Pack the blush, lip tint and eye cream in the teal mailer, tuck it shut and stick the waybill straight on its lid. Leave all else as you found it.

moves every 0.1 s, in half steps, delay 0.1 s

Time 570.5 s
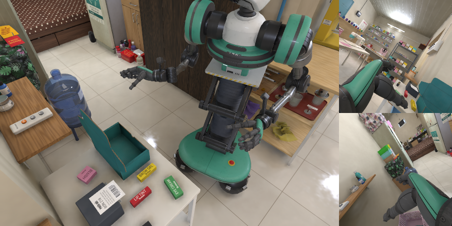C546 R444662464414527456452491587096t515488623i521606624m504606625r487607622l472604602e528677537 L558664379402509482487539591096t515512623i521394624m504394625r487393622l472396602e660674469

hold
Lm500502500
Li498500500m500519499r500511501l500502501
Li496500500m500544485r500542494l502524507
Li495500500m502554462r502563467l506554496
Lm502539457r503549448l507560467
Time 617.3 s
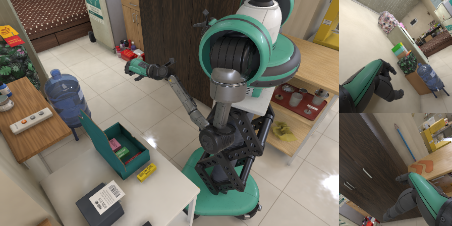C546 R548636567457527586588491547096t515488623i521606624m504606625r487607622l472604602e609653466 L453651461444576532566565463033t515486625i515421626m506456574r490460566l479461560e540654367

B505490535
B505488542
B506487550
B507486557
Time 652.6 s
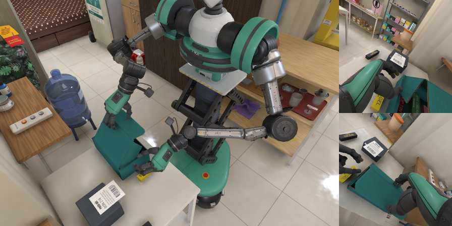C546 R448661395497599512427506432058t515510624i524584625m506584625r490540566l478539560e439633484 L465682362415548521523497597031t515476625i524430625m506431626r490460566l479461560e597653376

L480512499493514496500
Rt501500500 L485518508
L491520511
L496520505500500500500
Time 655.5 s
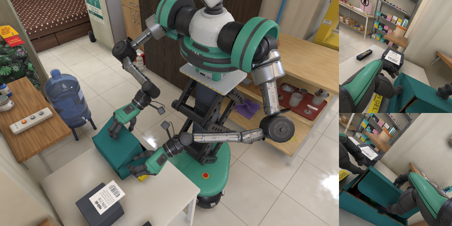C546 R446678392467593485430466438057t515510624i524582625m506581625r490542560l479540555e441641491 L462684362416549525529500596029t516474624i524430625m506431626r490460566l479461560e594654376

Rt500502500 Lt485507499
Rt500502500i500501500m500501500r500499501l500500501 L498502499500500500500
Lt484507499
Ri500499500r500499502 Lt486507499
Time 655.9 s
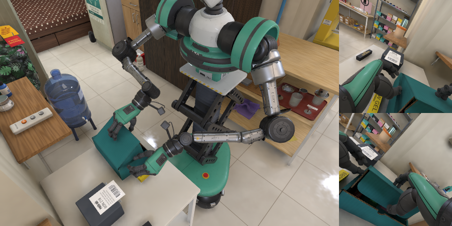C546 R446678392468593486430466438059t514509624i524583625m506582625r490541560l478540555e441641491 L462684362416548526529500596030t512476624i524430625m506431626r490460566l479461560e594654376

Lt489506499
Lt490506499
L498500499500500500500t491506499
Lt492505499
R498502499
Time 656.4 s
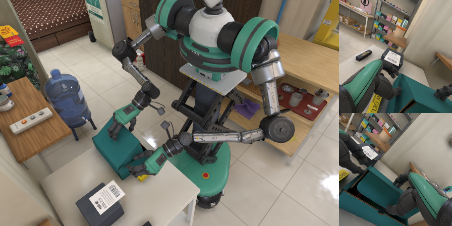C546 R446678392468594486430466438060t514508624i524583625m506582625r491541561l478540555e442641491 L461683362416548526529500596033t509478624i524430625m506431626r490460566l479461560e593654376

Lt496503500
Lt498502500
L500500500500500500500t499501501
Lt500501501
Lt501501501
Lt503500500
R498504499t500502500i500499500 Lt504503500i500497500m500497500
R498512499t500501500i500499500 Lt505503500
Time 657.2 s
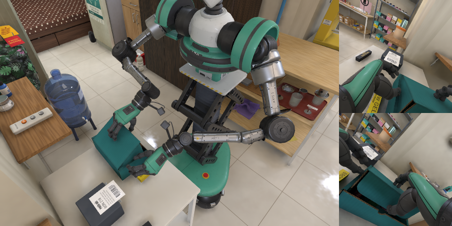C546 R446678392468594486430466438060t514508624i523583625m506582625r490541561l478540555e442641491 L461683362416548526530500596033t510478625i524430625m506430626r490460566l479461560e594654375

R500516503500500497500t500499500i500501500m500501500 Lt505504500
R503512505502500494500t500499500i500502500m500502500 Lt505503500
R506504508503500490500t501499500i500502500m500502500 L497500500t505503500
R508502509505498488500t501500500i500502500m500501500
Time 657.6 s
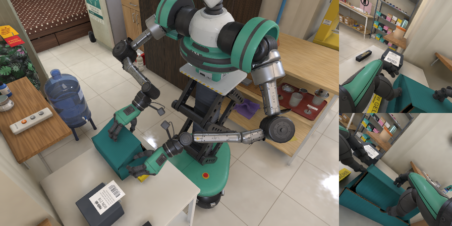C546 R447679393471595486428469437068t513503624i523587625m506587625r490541562l478540555e442642492 L461683362416548526530500596037t513480624i524427625m506428626r490460566l479461560e594654376

R509502511505498488500t501496500i500506500m500506500r500500501l500500501 Lt504502501
R511502512505498488500t501495500i500508500m500508500r500500502l500500502 Lt504501501
R512500513505498488500i501507500m500507500 L500502503
R511500512505498488500r500500502l500500502 L502510504500500497500
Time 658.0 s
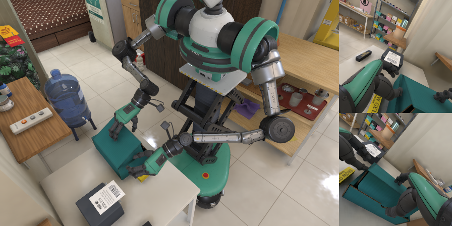C546 R449679395478597489427476436082t515499624i523597625m506597625r490540563l478540557e441642494 L461683362416548526530500595037t515480625i524427625m506428626r490460566l479461560e594654376

R511500509505498488500i501500501m501501500r500500502 L505514504497500495500t503501500
R508506507i501497501m501498500r500500502l501499502 L508502499498498496500
R506510505502500494500i501495501m501496500 L510488495497498497500t500501500
R506516505i500494501m501495501 L509486489491500498500t498500500
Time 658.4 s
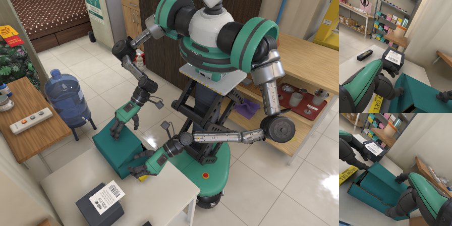C546 R450680396484598490426481435085t515499624i524599625m506599625r491540566l479539559e441642495 L463684362417550525529501596038t518480625i524427625m506428626r490460566l479461560e595653375

R506518505i500494501m500494501 L510490485484502497500t497499500
R506520505i500494501m500494501 L513490482477502496500
R505520504i500495501m500494501 L514490480470504495500
R503520503i500496501 L513494479466504494500
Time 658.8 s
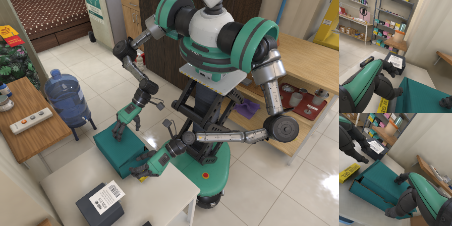C546 R451683397484598490426482435082t515499624i524595626m507596625r491540566l479539560e442643496 L465682358419556518531515594037t515479624i524427625m506428626r490460566l479461560e597652374

R503518503m500495500 L511500478464504493500
R503514503i500497500m500494500 L510504479462504492500e506498500
R503512503 L507508480461504493500e502502501
R502512501 L503512481463504494500e498508506
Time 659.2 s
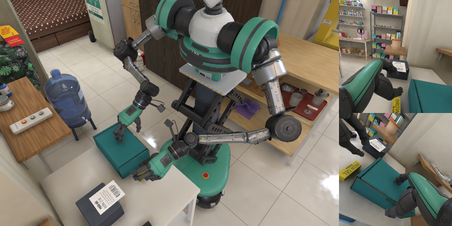C546 R452686397484598490426482435079t515499624i524592626m507594625r491540566l479539560e442644496 L468683353423563504535538585037t515479624i524427625m506428626r490460566l479461560e598651374

R502514501i499500500 L500516482464504493500e494512510
R502514501 L497518485464504493500e491514513
R502516501i500501499 L496518483461502493500e490516515
L493518486463502494500
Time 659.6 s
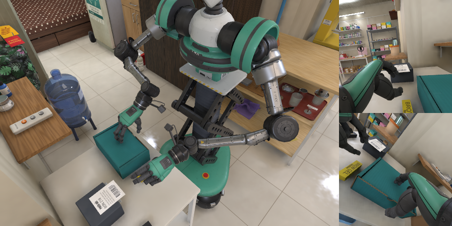C546 R452686397483598489426481435080t515499624i524592625m506595625r491540566l479539560e443644496 L468686349426566488540558571037t515479624i524427625m506428626r490460566l479461560e596654377

R499516502i500502500 L490514487464502493500
L487508491462500492500
L485502493462498492500
L480494499465494491500
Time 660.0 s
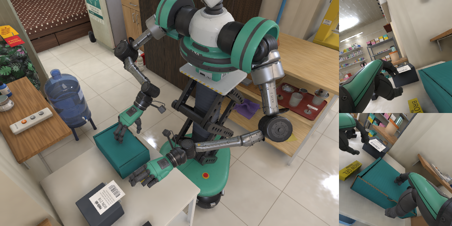C546 R452686397483598489426480435080t515499624i524594625m506594624r491540566l479539560e443644496 L466688346429565472543571555037t515479624i524427625m506428626r490460566l479461560e594657379

L476488500467490490500
Rm501496502 L467484498474486488500
L463486494482484487500
L464490490492482488500
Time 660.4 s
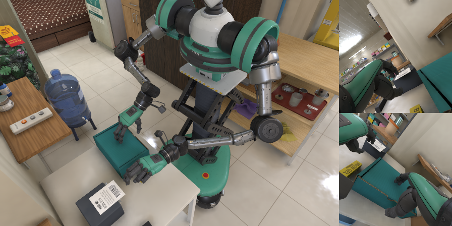C546 R452686397483598489426480435081t515499624i524594625m506595625r491540566l479539560e443644496 L459685345438562451546579541037t515479624i524427625m506428626r490460566l479461560e585660381

L474498488498486490500
L485500493501492496500
Rm500496502
hold
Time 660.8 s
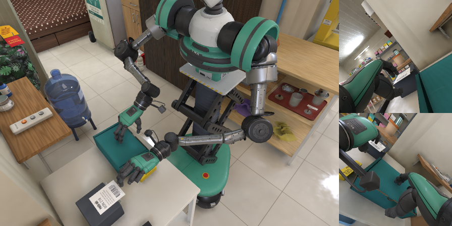C546 R452686397483598489426480435081t515499624i524594625m506594625r491540566l479539560e443644496 L456684343444564447546577544037t515479624i524427625m506428626r490460566l479461560e579661382

hold
L498500499
hold
L497500497
L497502497
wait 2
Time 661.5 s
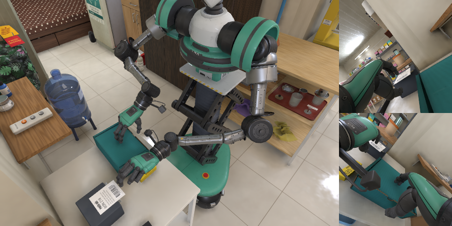C546 R452686397483598489426480435081t515499624i524594625m506594625r491540566l479539560e443644496 L456684343444564447546577544037t515479624i524427625m506428626r490460566l479461560e579661382

R499498502t500503500i500499500 L489506491e490496494
R499482502t500507500i500495500m500494500e491486495 L479512482
R493466499502498494500t500507500m500496499 L474512475
R487456500501498493500t500506500i500495500m500496499 L474506475
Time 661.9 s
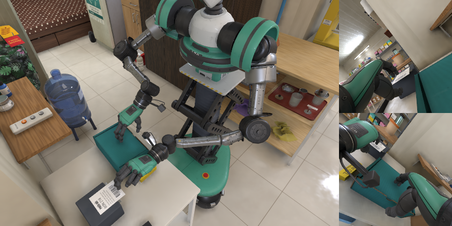C546 R452683397485598490426482435070t515504624i524590625m506589625r491540566l479539560e441642496 L452686340444564447546577544037t515479624i524427625m506428626r490460566l479461560e575660381

R475464502496496489500t500506500i500495500m500495500 L477500478
R462472502493492484500t500506500i500495500 L480498483
R446482501490490478500t500505500i500495500m500495500 L489500488
R436486501488488471500t500505500i500495500m500495500
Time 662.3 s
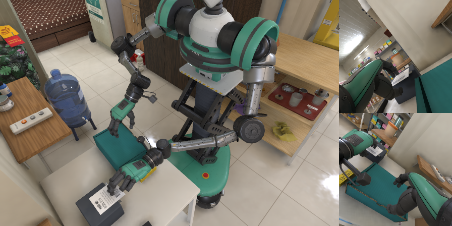C546 R445677397497599485428488432058t515511624i524584625m506584625r491540566l479539560e438638503 L449686336444564447546577544037t515479624i524427625m506428626r490460566l479461560e571660381

R431488501486486470500t500504500i500495500m500495500
R428486501485486469500t500504500i500495500m500495500
R433486501485488471500t500504500i500495500m500495500
R443488502487488475500i500495500m500495500
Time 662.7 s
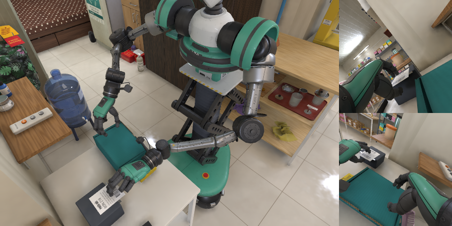C546 R431673397520595476433496426046t515516624i523578625m506578625r491540566l479539560e436633512 L448686336444564447546577544037t515479624i524427625m506428626r490460566l479461560e571660381

R457492500490490481500t500504500i500495500m500495500
R469494500493494486500i500495500m500495500
R482496500497498492500t500503500i500495500m500495500
R494498500t500503500i500495500m500495500
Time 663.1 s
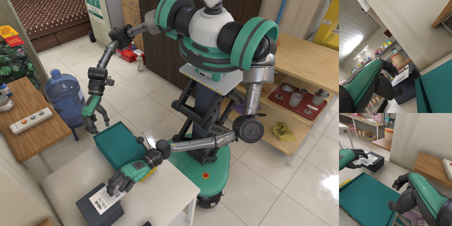C546 R424672397531591472437498423036t515520624i523571625m506571625r491540566l479539560e435631513 L448687336444564447546577544037t515479624i524427625m506428626r490460566l479461560e571660381

Rt500504500i500495500m500495500
Ri500495500m500495500
Rt500504500i500495500m500495500
Rt500504500i500495500m500495500
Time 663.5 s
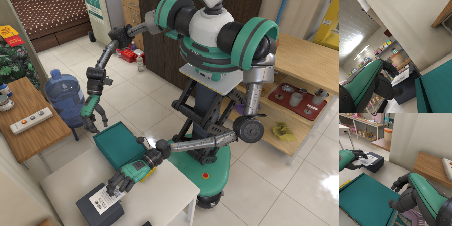C546 R424672397532591472437498423025t515524624i523565626m506565626r491540566l479539560e435631513 L448686336444564447546577544037t515479624i524427625m506428626r490460566l479461560e571660381

Rt500504500i500494500m500495500
Rt500504500i500494500m500495500 L502498501
Rt500504500i500494500m500494500
Rt500504500i500494500m500494500 L502500501
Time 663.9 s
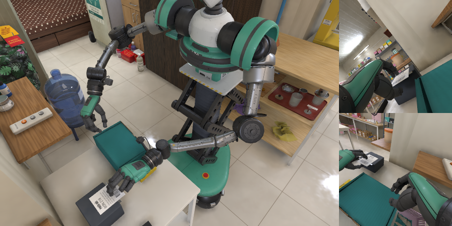C546 R424672397532591472437498423014t515529624i524557626m506558626r491540566l479539560e435631513 L449686336444564447546577544037t515479624i524427625m506428626r490460566l479461560e571660381

Rt500504501i500494500m500494500
Rt500504500i500495499m500495499
Rt500505500
Rt500506500i500498500m500498500 Lt500495500i500505500m500506500
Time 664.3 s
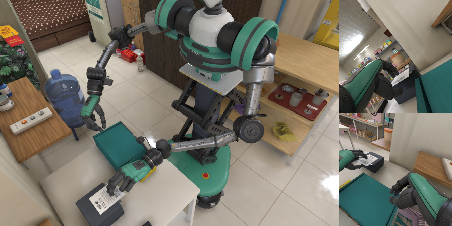C546 R424672397532591472437498423002t515534625i524551625m506551625r491540566l479539560e435631513 L449687336444564447546577544037t515479624i524427625m506428626r490460566l479461560e571660381

Rt500506500
Rt500506500 Lt500495500i500505500m500506500
Rt500502499 Lt500495500i500505500m500506500
Rt500506498i499497499m500497499r500500499l500500499 Lt500496500i500505500m500506500
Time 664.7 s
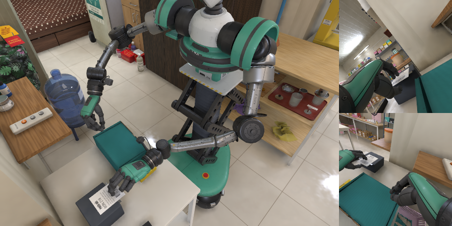C546 R424672397532591472437498423000t515540625i524551626m506551626r491540566l479539560e435631513 L449686336444564447546577544023t515473625i524434625m506435626r490460566l479461560e571660381

Rt500509497i499495498m500496498r499500497l500500497 Lt500495500i500505500m500506500
Rt501512496i498494497m499495497 Lt500495500i500505500m500506500
Rt500504499i499499499m500499499r500500497l501500497 Lt500495500i500505500m500506500
Rt500503499r500500497 Lt500495500i500505500m500506500
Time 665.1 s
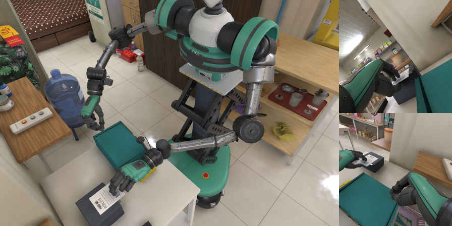C546 R424672397532591472437498423000t515542624i523550625m506549625r490540563l479539556e435631513 L449686336444564447546577544011t515467625i524440626m506443626r490460566l479461560e571660381

Rl500501498 Lt500495500i500505500m500501499
Rr500501498 Lt499495500i500506500
Rr500501499 Lt500494500i500506500
Rr500501500 Lt500497499i500502499
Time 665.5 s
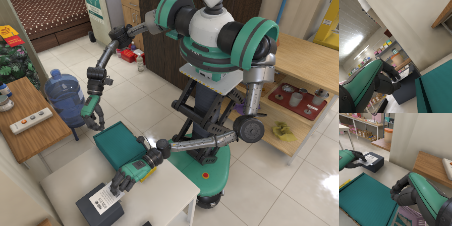C546 R424672397531591472437498423000t515541624i523551625m507550625r490541560l478540554e435631513 L449686337444564447546577544005t515464625i524444627m506443625r490460566l479461560e571660381

Lt501494498i499504498m500503499l500500499
Lt501491497i498507497m500505498r500500497l500500498
Lt501490497i498509497m500506498l501500497
L500498500501500498500t501492497r500500497
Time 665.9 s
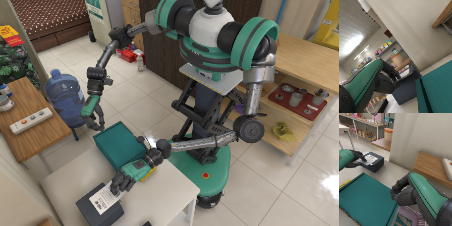C546 R424672397532591472437498423000t515541624i523551625m507550625r490541560l478540554e435631513 L449686336444563447546577544000t515459624i524445626m507444625r490460564l479461558e571660381

L503490503r500500497l501499497
L505480507i498508497r500500497
L508474509r500500497l500500498
L511464509t500493498m499505498r500500497l500500498
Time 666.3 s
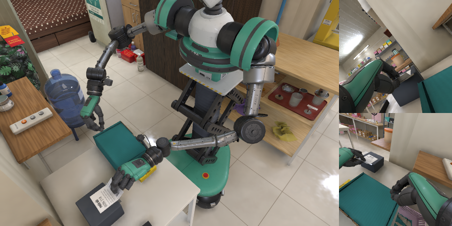C546 R424672397532591472437498423000t515541624i523551625m507550625r490541560l478540554e435631513 L449683337445564447547577544000t516458623i524448625m507446625r490460560l479461554e573659380

L512454510l500500498
L513450516r500499498l500499498e520490483
Re497494500 L512452520499500502500
L509462529497502503500
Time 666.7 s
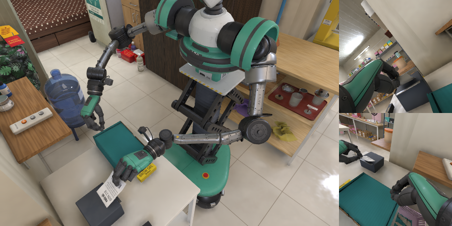C546 R424672397532591472437498423000t515541624i523551625m507550625r490541560l478540554e435631513 L452673340444564447546577544000t515458624i524448625m506447625r491459558l479460552e576658378

L506474539496502505500t501496499i499504499m500503499r499499499l500499499
L502486557495502506500
L496496573492502509500m500503498r499499499
L493502589489502509500r500498499
